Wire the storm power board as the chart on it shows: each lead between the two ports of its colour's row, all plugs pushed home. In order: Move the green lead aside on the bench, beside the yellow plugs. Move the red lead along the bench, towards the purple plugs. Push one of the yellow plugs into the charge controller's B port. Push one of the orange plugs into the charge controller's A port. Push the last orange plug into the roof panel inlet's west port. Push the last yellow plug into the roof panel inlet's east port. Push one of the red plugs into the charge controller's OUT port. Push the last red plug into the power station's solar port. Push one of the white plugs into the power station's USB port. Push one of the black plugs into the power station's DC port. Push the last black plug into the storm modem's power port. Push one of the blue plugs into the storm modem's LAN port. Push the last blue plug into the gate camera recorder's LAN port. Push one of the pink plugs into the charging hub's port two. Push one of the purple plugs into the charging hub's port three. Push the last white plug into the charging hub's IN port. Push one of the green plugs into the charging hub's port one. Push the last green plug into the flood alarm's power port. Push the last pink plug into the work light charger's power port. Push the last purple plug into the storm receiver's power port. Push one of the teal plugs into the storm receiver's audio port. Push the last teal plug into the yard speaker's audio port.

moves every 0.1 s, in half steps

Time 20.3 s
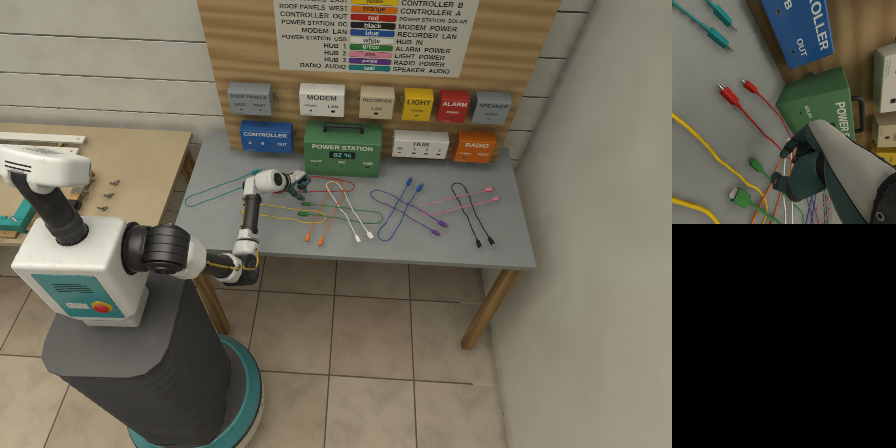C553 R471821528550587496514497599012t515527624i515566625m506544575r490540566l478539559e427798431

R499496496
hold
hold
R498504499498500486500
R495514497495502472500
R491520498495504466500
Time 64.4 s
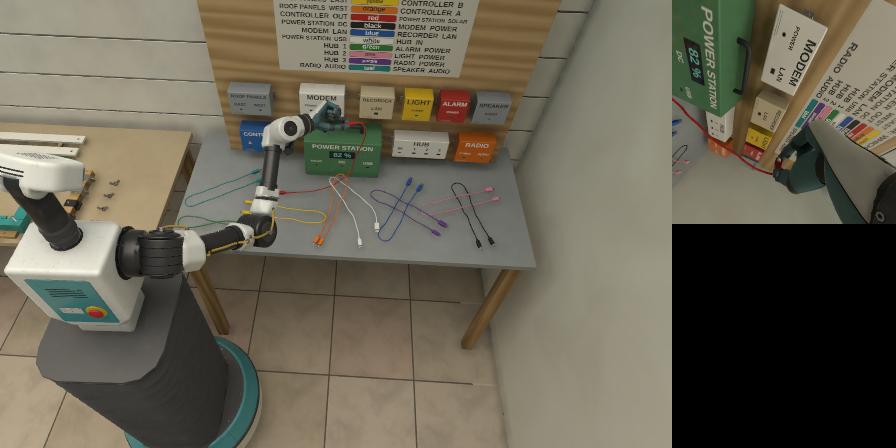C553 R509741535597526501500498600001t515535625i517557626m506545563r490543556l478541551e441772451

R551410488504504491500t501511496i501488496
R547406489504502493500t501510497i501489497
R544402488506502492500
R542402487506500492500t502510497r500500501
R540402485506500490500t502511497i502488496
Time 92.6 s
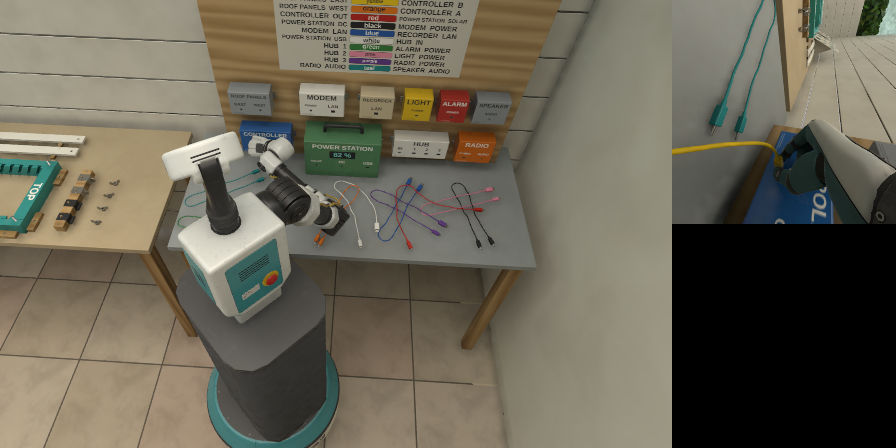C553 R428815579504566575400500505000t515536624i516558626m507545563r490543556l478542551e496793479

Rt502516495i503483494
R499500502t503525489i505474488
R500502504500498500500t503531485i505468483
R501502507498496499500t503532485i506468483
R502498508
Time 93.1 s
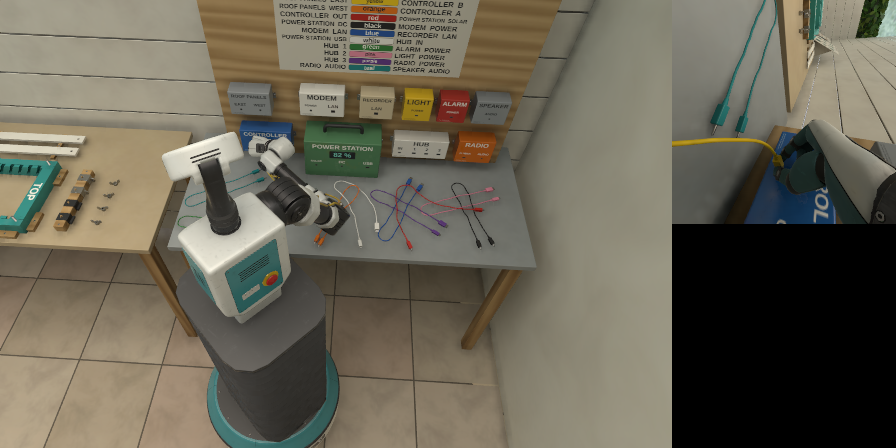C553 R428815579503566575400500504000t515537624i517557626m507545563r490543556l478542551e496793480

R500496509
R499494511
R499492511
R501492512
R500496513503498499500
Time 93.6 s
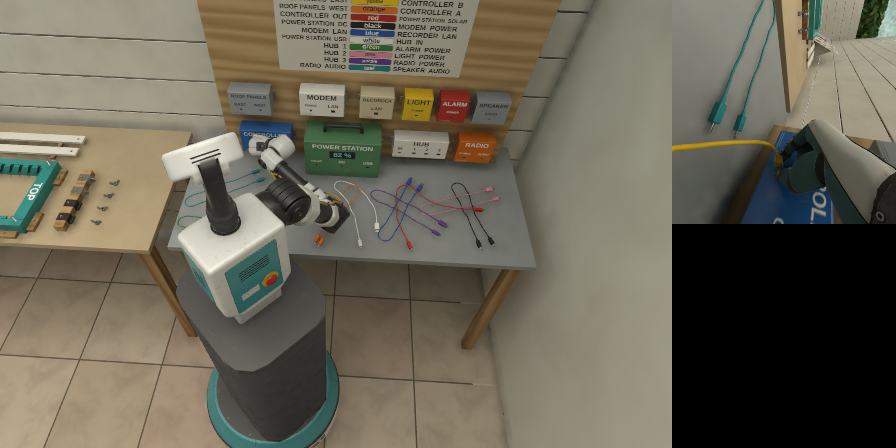C553 R429815580503567574400500504000t515537624i517557626m507545563r490543556l478542551e496792481

R501500514
R501500516
R500500518
R500500518
R501498512500500500500t503531485i506467482
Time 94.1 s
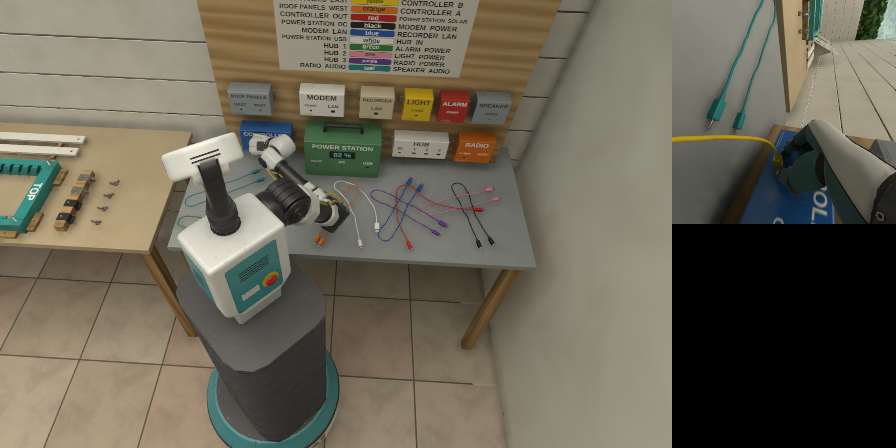C553 R429815581502567575400500503000t516537624i517557626m507545563r490543556l478542551e496791482

hold
hold
R497498501500500500500
hold
hold
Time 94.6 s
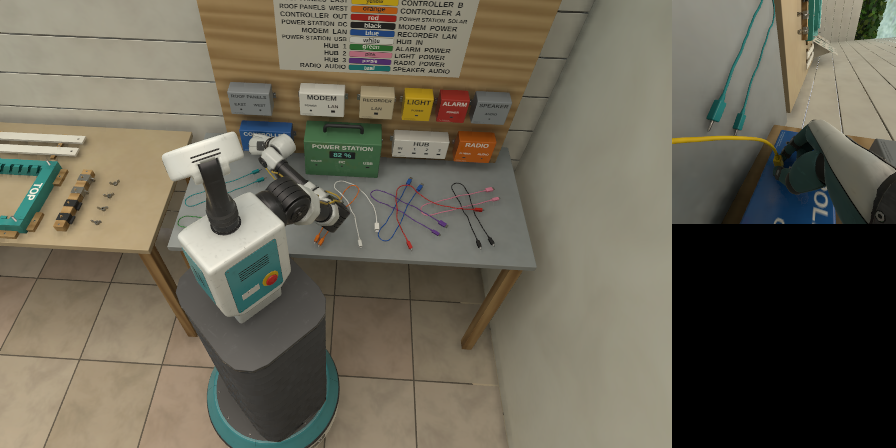C553 R428815581502567574400500503000t516537624i516557626m507545563r490543556l478542551e496791482

R499498502
R498496499
hold
R498496499
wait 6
Rt502518493i503481492
Rt500502500i500498500
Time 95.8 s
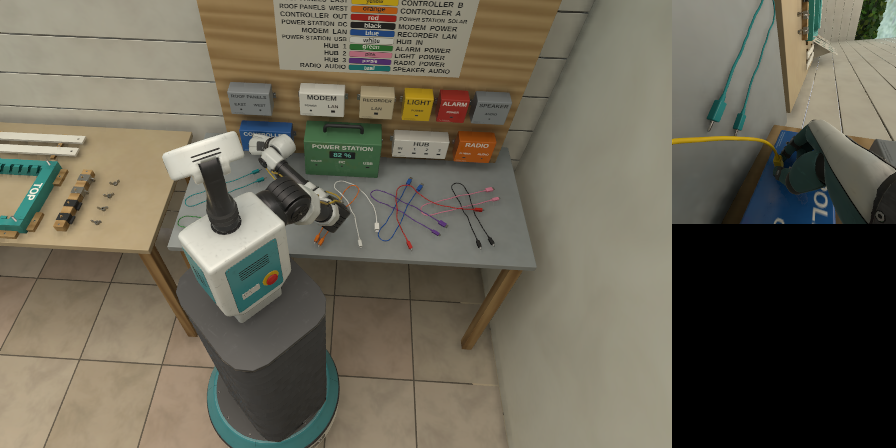C553 R428815581502567574400500503000t515537624i516557626m507545563r490543556l478542551e496791482

Rt500498500i500502500
Rt500496500i500504500
Rt500492499i500509499m500500502r500499502l500499501
R499498497t499491500i499509499m500499505r500498503l500499504
Rt499491500i499505499m500497506r500497504l500499503
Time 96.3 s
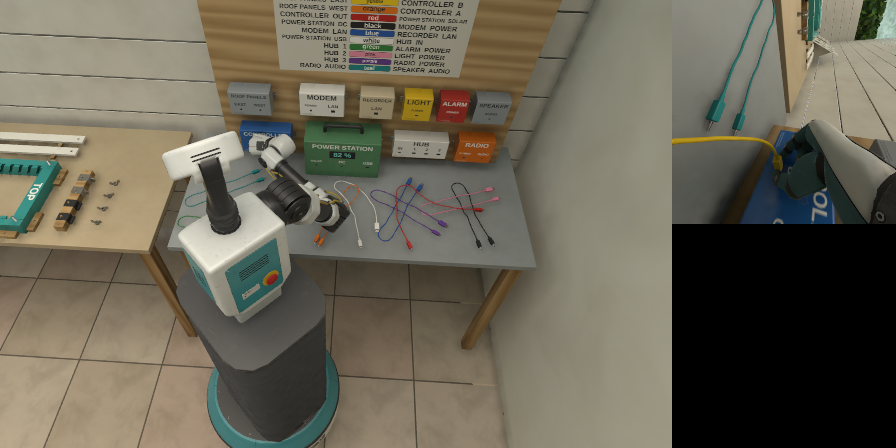C553 R428815581502567574400500503011t516529624i516566626m507545565r490542558l478541552e496791482

Rm500499506r500499506l501499505
R499490488501500498500i500499500r500500504
R497478471i500499500m499501504r500500503l500500503
R498462444501502498500t500502500m499501503r500500502l500500502
R499450416498508499500t500503500m500500502r500500502
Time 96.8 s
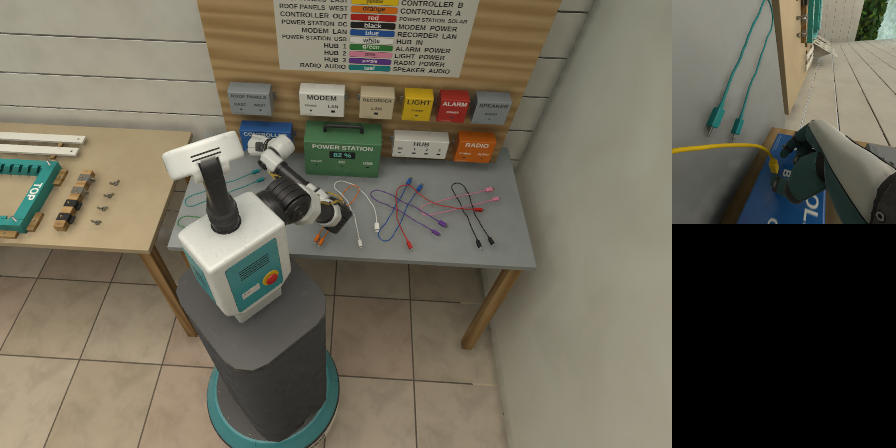C553 R428811576503567574400501503016t515524624i515567625m506543572r490541564l478540558e499791480

R509446403496520503500t500504500m500500502r500500502
R524452413490538506500l501500501
R536462433488552510500
R540472455490554510500
R537480470491548509500t500503500i500496500l500499501
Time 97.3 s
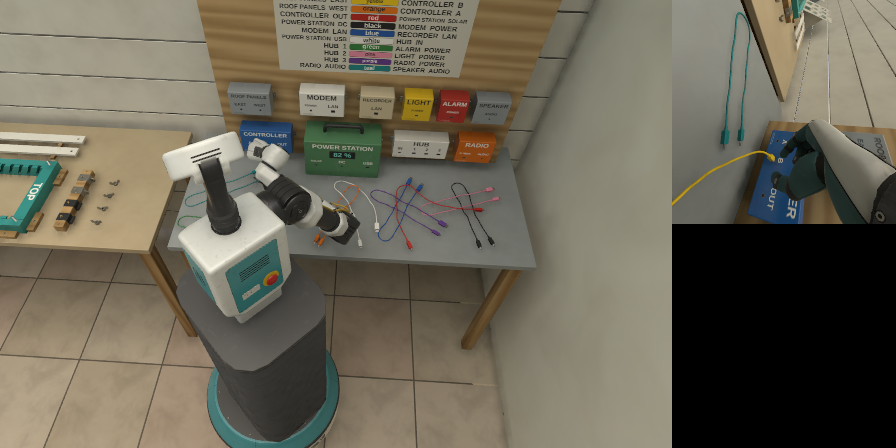C553 R435801557521572566406496534012t515528624i515567625m506543574r490541566l479540559e504794470

R532484478494540508500
R522488484496530507500t500503500i500496500
Rt500503500i500496500
Rt500503500i501496500
R498498499t500503500i501495500
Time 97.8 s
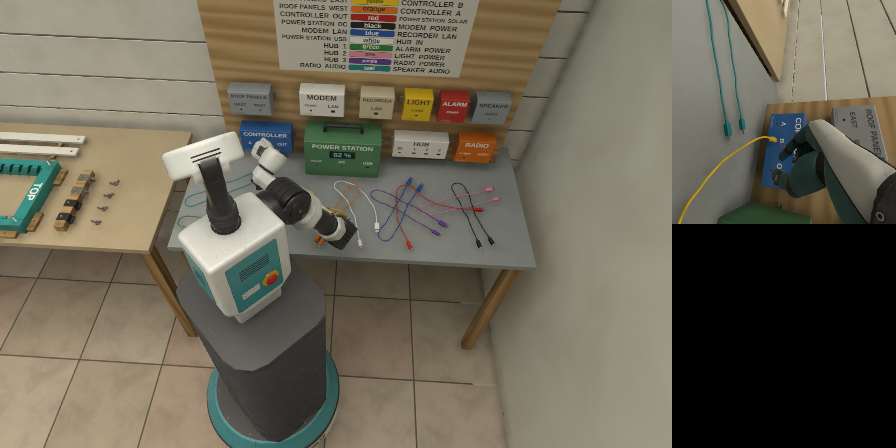C553 R441799553530575558415493553004t515532624i516561625m506543574r490540566l478539560e502796468

Rt500503500i501495500
Rt500503500i500496500
Rt500503500i500495500
Rt499503500i500495500 B500501498
Rt499503501i500495500 B501506491
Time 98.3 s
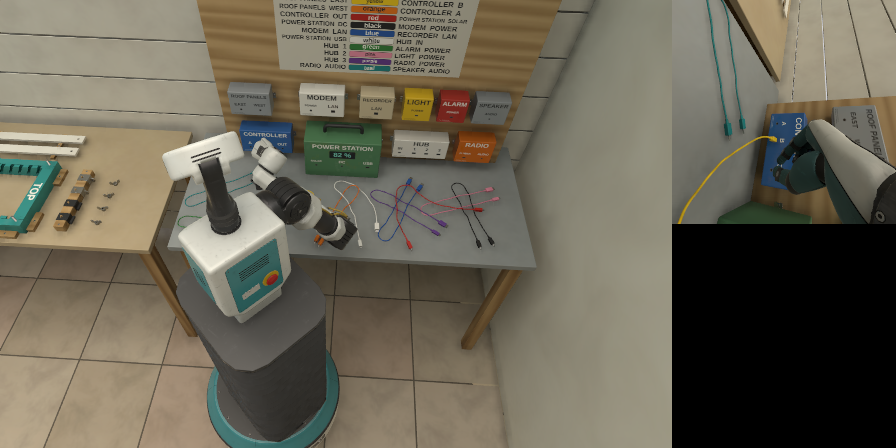C553 R441799553530575558415493553000t515537624i516554626m506543574r490540566l478539560e502796467

Rt500502500 B503515480
Rt501506498i502492497l500500499 B506524468
Rt502518493i503482492m500500497r500500498l501501498 B508533456
Rt503526489i505477488r500500497l501501497 B510540446
Rt501516495i501488495m500500497r500500497 B512547437
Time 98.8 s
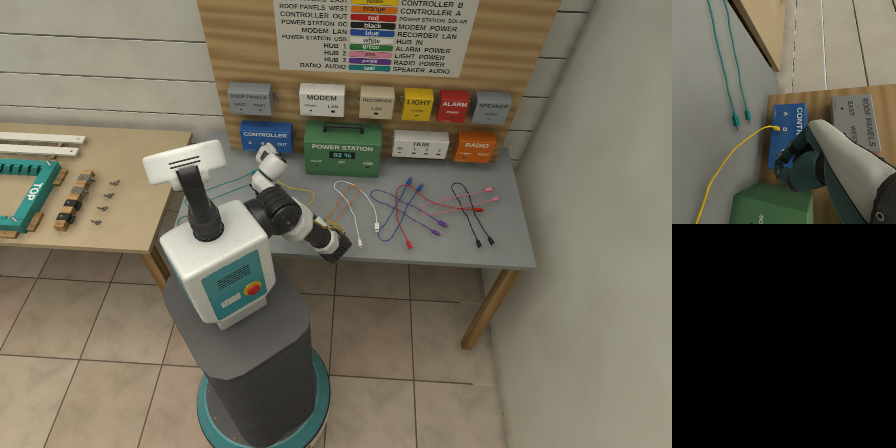C553 R446799547536575555421493561000t515539624i518548625m506543572r490541565l479539559e496797453

Rt501507498i500496498m500500497r500500497l501500497 B514553429
Rt502503499i501499499m500500497r500500497 B515556424
Ri501498499m500500497r500500497l500500498 B516559418
Rt501503499m500500497r500501498l500501498 B517561416
Rm500501499 B516561417
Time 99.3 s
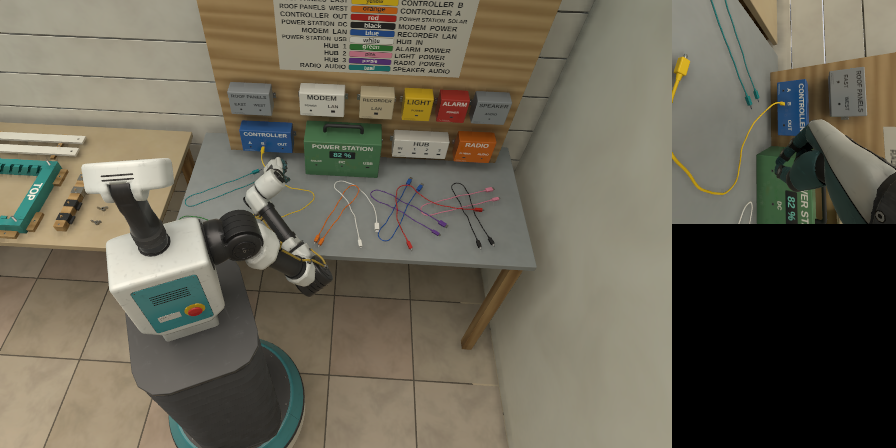C553 R457799525551575542442493581000t514540624i517551625m506543567r490541560l479540554e480796423

Rl500501500 B516560419
Rt501502499m500500501r500500501l500500501 B516557422
B514552429
B512547435
Rt501503499 B510541444
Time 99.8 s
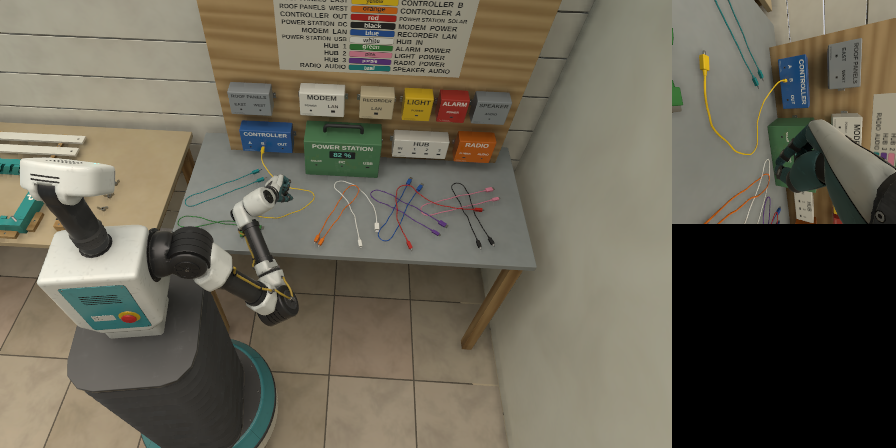C553 R460799505560575527466493594000t514539624i517551625m506544568r490541561l479540555e457795399

B508534453
B506526466
B504517477
B502508489
hold
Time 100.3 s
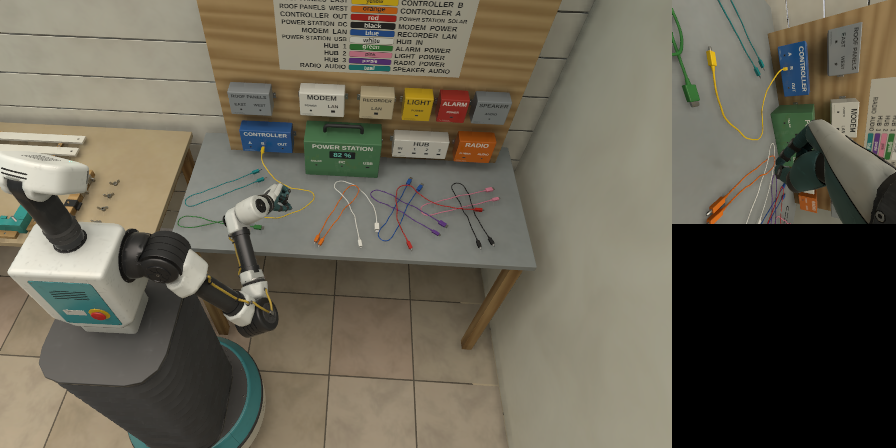C553 R460799496563575521476493597000t514539624i517551625m506544568r490541561l479540555e445795391

hold
hold
hold
hold
hold
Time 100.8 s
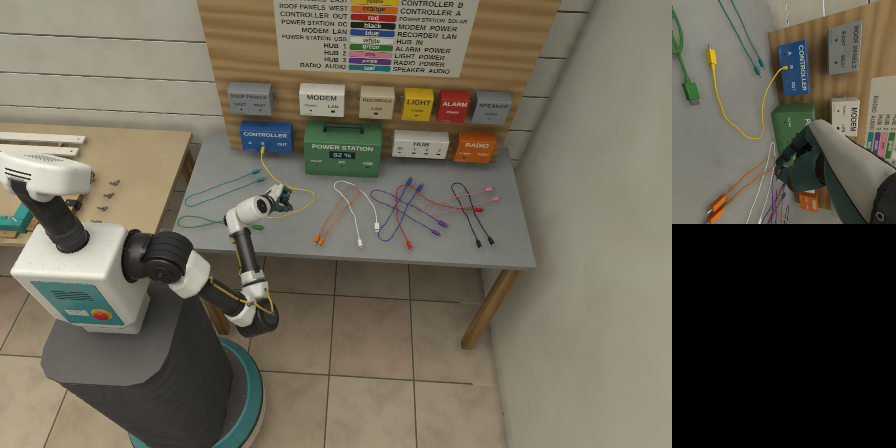C553 R461799496563575520476493597000t514539624i517551625m506544568r490541561l479540555e445796392

hold
hold
R512510490499512502500
R527522479495526506500
R542536467494538508500
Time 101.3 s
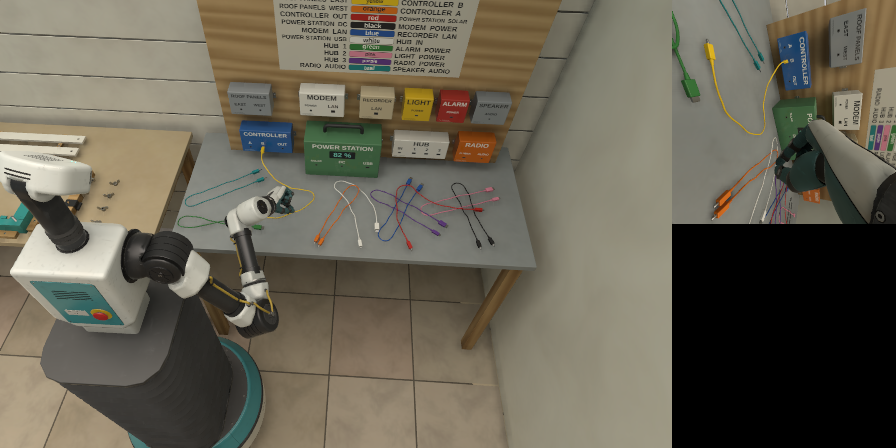C553 R463802494562577515484494599000t514539624i517551625m506544568r490541561l479540555e445796391

R551544460494546508500
R559552453494552508500
R559556453496554507500
R553562455496548507500
R543564462497540505500
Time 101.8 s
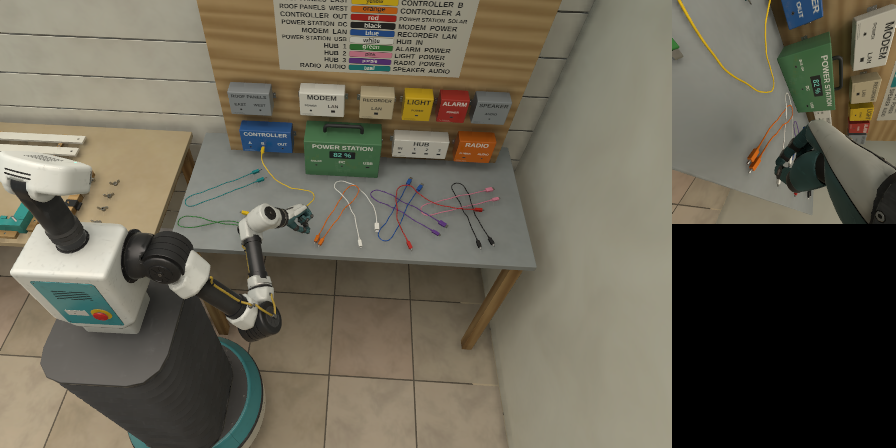C553 R476814483557581488523498597000t514539624i517551625m506544568r490541561l479540555e447794388

R527560473499526502500
R512554484498516501500
R502534493
hold
hold
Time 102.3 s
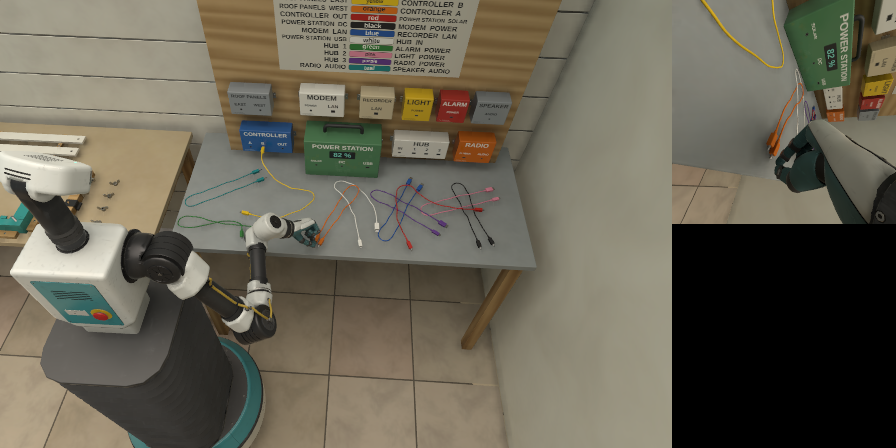C553 R481827477553582477539500592000t514539624i517551625m506544568r490541561l479540555e444796387

hold
hold
R498514501
R498532501
R498534501
R499520502
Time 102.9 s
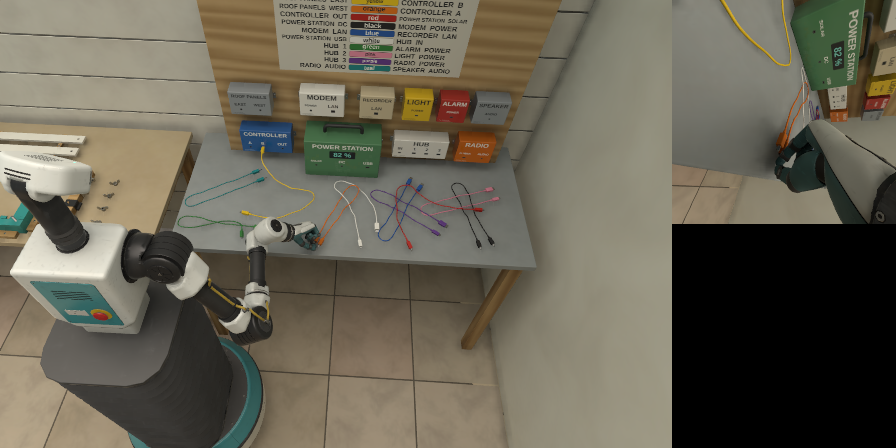C553 R481832477553582477539500592000t514539624i517551625m506544568r490541561l479540555e441798387

R502506506
R503502510
R503498512
R505498511i501498499
R509498508
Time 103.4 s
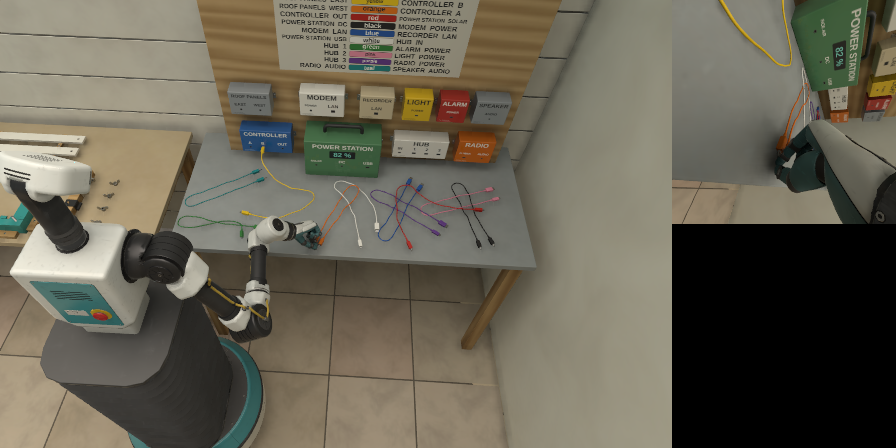C553 R483833480553582477539500592000t514539624i518550625m506544568r490541561l479540555e440798389

R513498502t501503499
R515498500
R516498497
R518498499
R522498498
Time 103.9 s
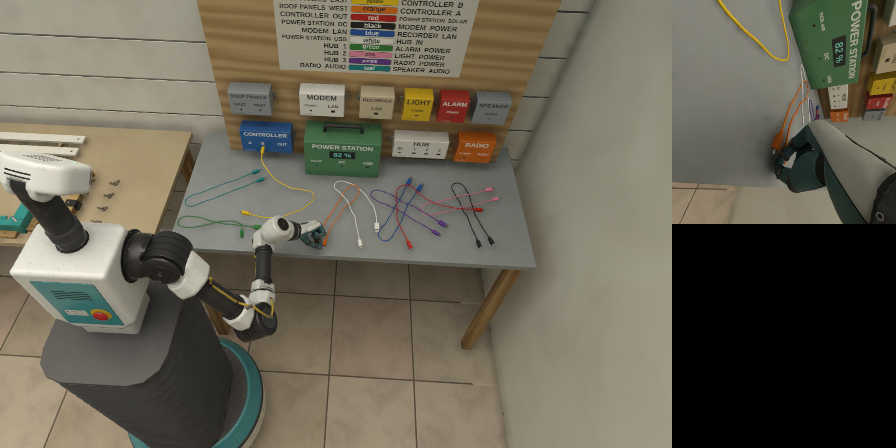C553 R487833480553582478539500592000t514539624i518550625m506544568r490541561l479540555e444796389

R525498499
R525498499
R527498498
R525498499
R525498499
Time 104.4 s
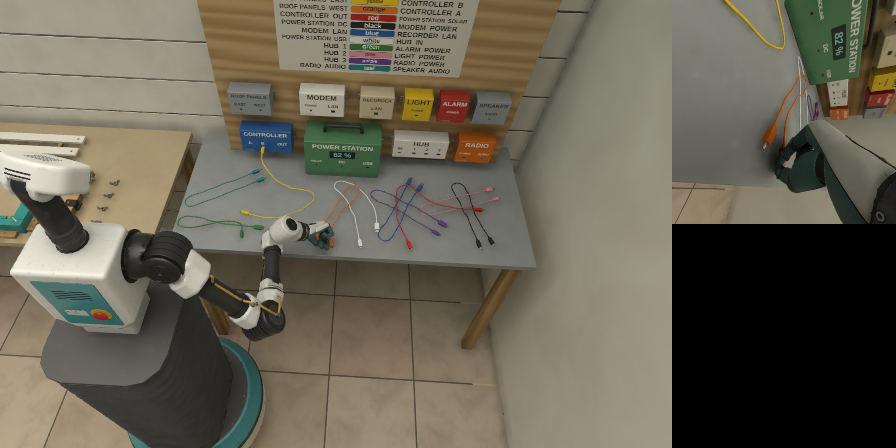C553 R494833479553582477539500592000t514539624i518550625m506544568r490541561l479540555e450792388

R521496500
R507490502
R491478505
R483464507
R481454508
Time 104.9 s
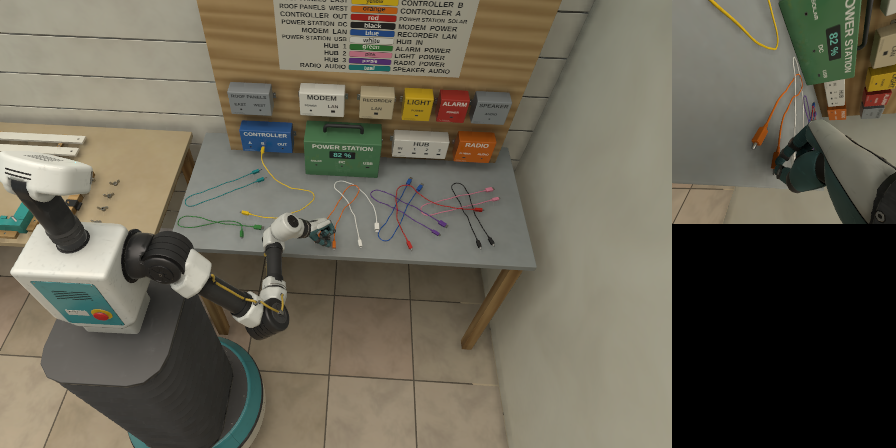C553 R494829480553582478539500592000t514539623i518551625m506544568r490541561l479540555e452790388

R483452507
R485454506
R491470505
R494486502
hold
hold
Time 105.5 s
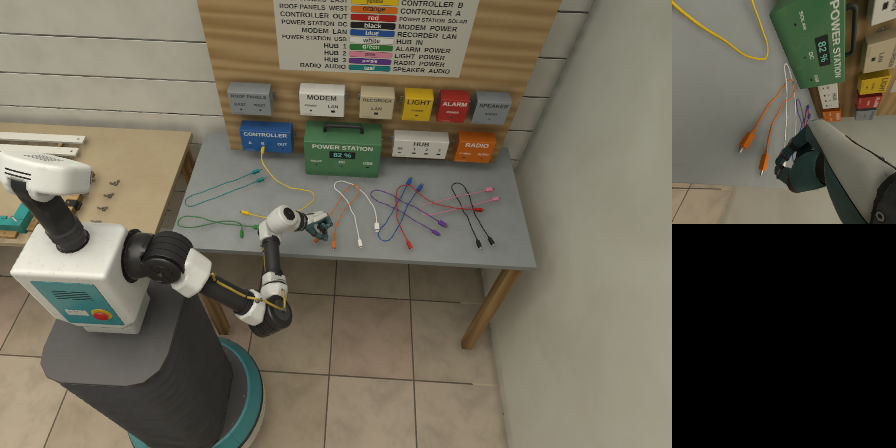C553 R492822481553582478539500592000t514539623i518551625m506544568r490541561l479540555e455788390

hold
R504478501502514499500t500501499i500499500m500500501
R511462503504528501500t500495500i499507501m500500503r500500502l500500502
R519462507507542502500t500488500i499514501m500500506r500498503l500499504
R521478506507550504500t500487501i497516501r500498503
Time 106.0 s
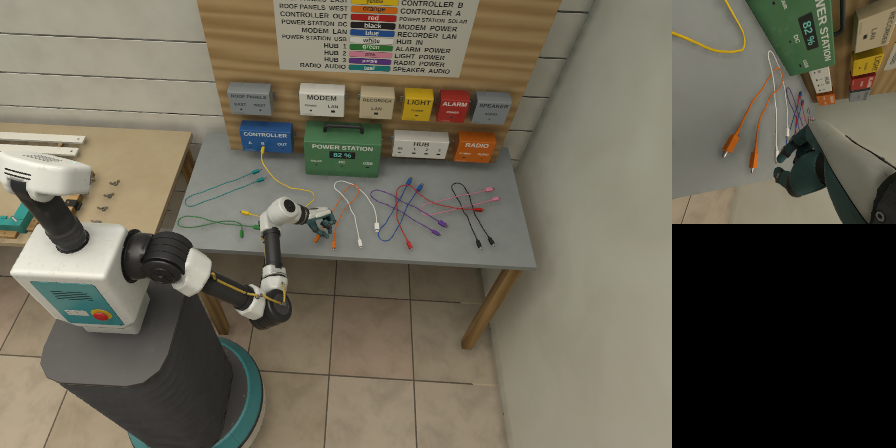C553 R495816481546583470557498582004t514532623i517560626m506543572r490540563l478540557e454789395

R521488508506558505500i498511500m500500504r500499503l501499503
R519490507505560503500t501497501l500500501
R519490507505562503500l500500501
R516490506504562501500i499500500r500501501
R512494507502556501500
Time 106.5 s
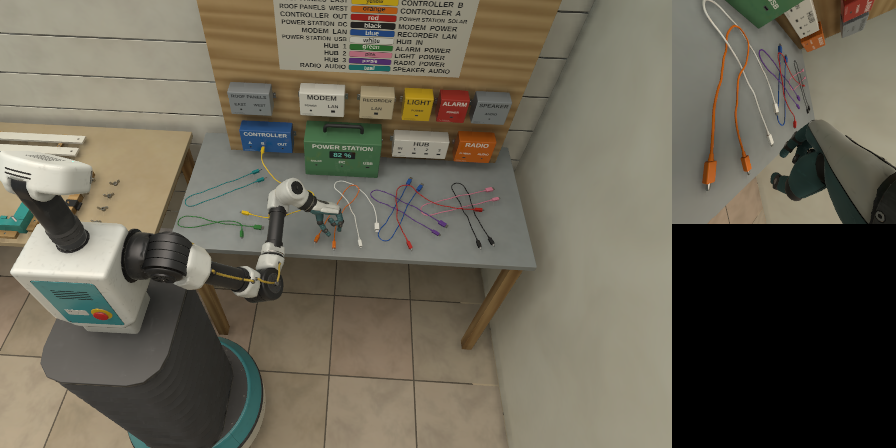C553 R499815482523586455591497542013t515527625i515567626m506544575r491540566l478539560e446792416

R510502505500550500500
R505522503500538500500
R502536501500526500500
R500530500502512499500
R499510498t500501500
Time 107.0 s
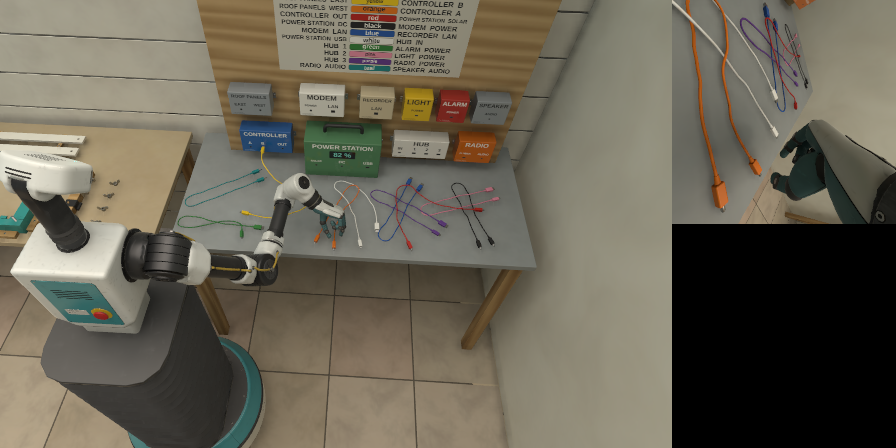C553 R500821483511587452598497518013t515527625i515567626m506544575r491540566l478539560e442791427

hold
hold
hold
R496504501491502498500t500499500i500501500
R494512502482504497500
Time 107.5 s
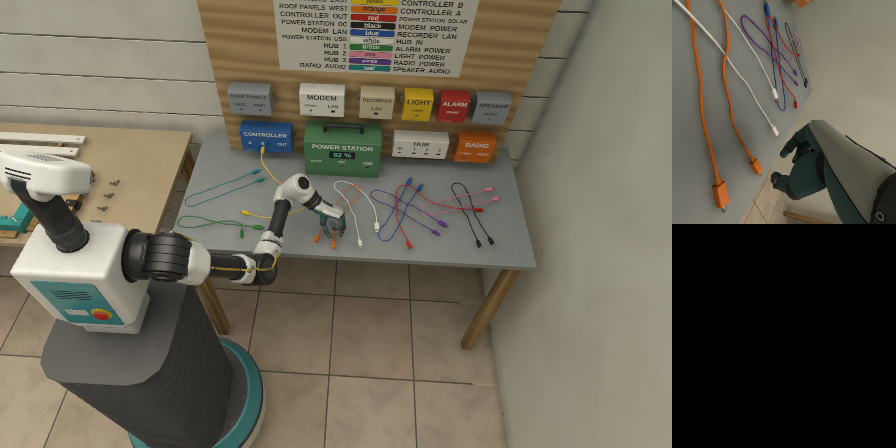C553 R500821483512586450598497518012t515528625i515567626m506544575r491540566l478539560e441791428

R492518502478504496500
R494518500478502496500
R496518499478502496500
R498518501480502496500
R498520501480500496500
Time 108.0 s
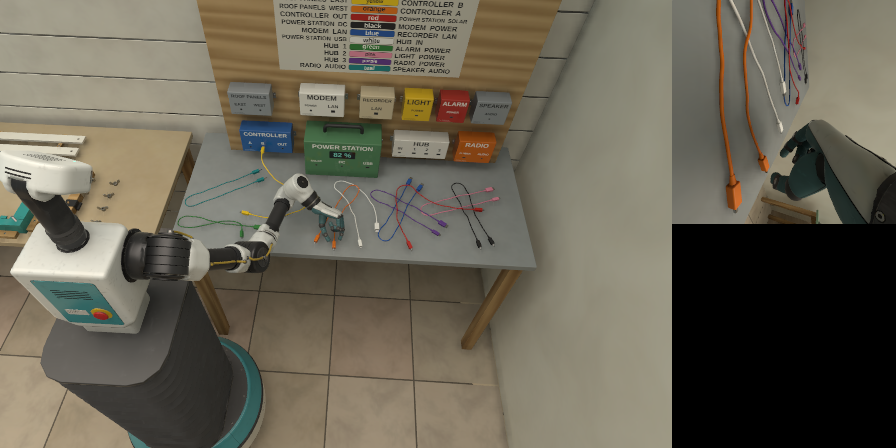C553 R499827483512573433599497516014t515527625i515568626m506544575r491540566l478539560e435789438

R498524501480500497500
R498526501480500497500
R499528502482500497500
R496524501489500497500
R498518499
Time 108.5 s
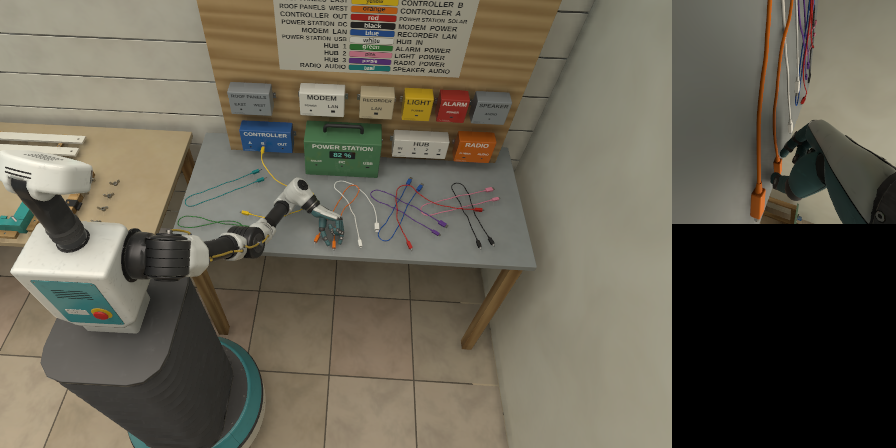C553 R499833483514563423599498516014t515527625i515568626m506544575r491540566l478539560e431783447

hold
R496502495500500500500
hold
Rt502505500i500495500
R499502496i500494500
Rt502506500i501493500
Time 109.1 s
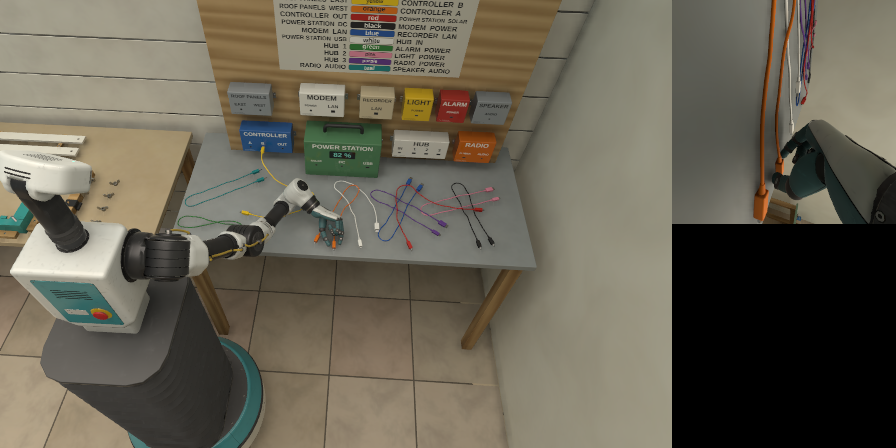C553 R499834484514562423599497516011t513529624i515567626m506544575r491540566l478539560e431783448

Rt502506500i501492499
Rt502505500i501491499
Rt502505500i502490499
Rt501506500i501491499
Rt501506500i501490499
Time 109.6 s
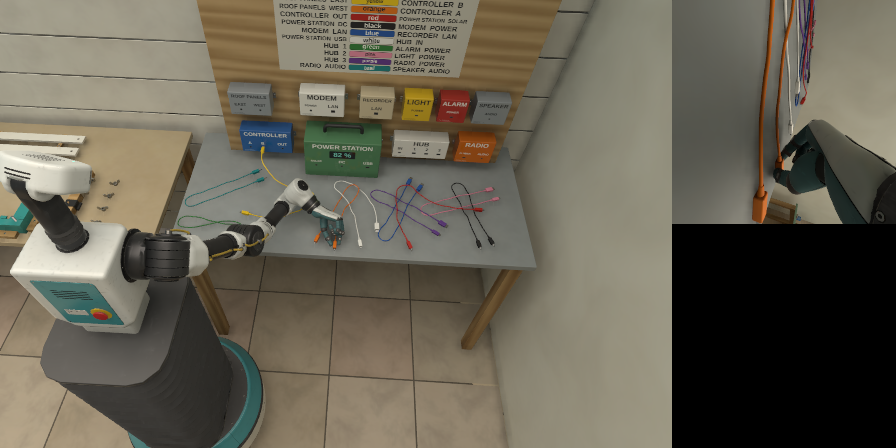C553 R500834483514562423599497516003t514535625i515562627m506544575r491540566l478539560e431782449

Rt501504500i501489499
Rt502506497i502488496m500500499
Rt503513495i503483493m500500497r500500497l501500497
Rt503519492i504478491
Rm500500497
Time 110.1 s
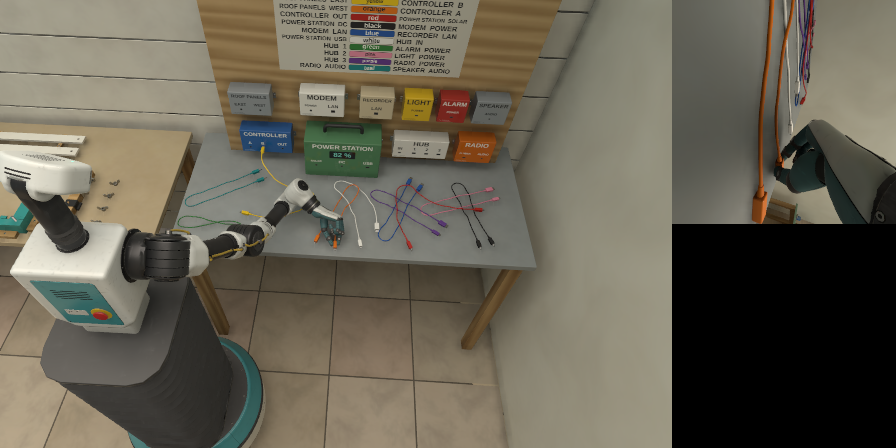C553 R500834483515562423599497516000t514537624i515559627m506544572r491540564l479539558e431782449

Rm500500497r500500497l501500498
Rt503516494m500500497l500500498
Rm500500497r499500497l500500498
Rm500500497r499500497l500500498
hold
Rm500500497r500501497l500501498
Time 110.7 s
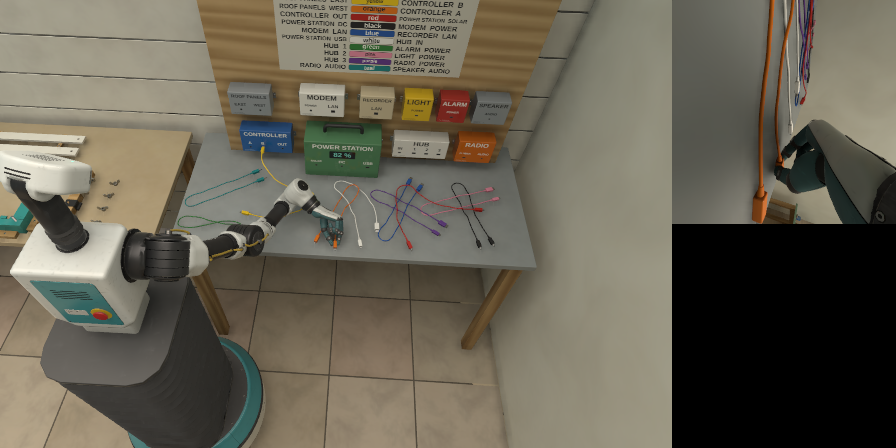C553 R500834483515562423599497516000t514538624i515559627m506544567r490540558l479540553e431782449

hold
R494498495m500500497l500501498
R494490495
R496482493m500501498r500501499l500501499
R497472490t502514495i503482493l500501499
R497468484t502509497i502488496m500501499r500502499
